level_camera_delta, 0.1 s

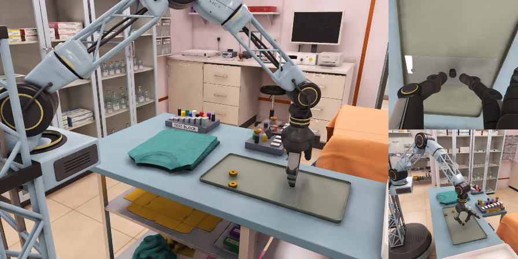R 328 485 910, 2 100 4, 43 -4 90, 26, tips 0 -26 175, 30 124 157, 0 24 178, -30 125 157. Base. Camera 537, 0 34 94, 100 0 0

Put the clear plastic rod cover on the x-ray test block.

R500514500500501500496t500502501i500500501m500497500r500500500 B500500500
